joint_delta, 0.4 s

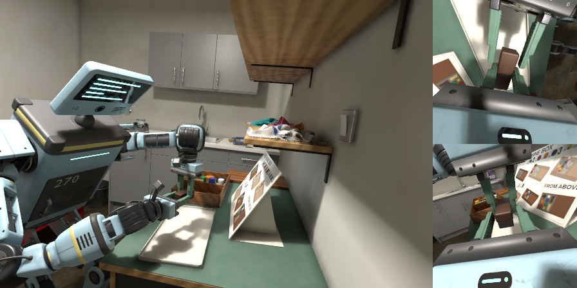R joints 77 21 -44 96 -72 41 -55, 553 57 934, 12 99 1, 99 -12 1, 48. L joints 131 20 -84 83 -83 100 -33, 556 83 941, -1 1 -100, -99 13 1, 31. Torso joints 315. Base. Camera 959 -644 1259, -37 92 -15, 92 39 9

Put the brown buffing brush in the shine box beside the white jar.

R454550568542521550493500 L499500500500500500500470
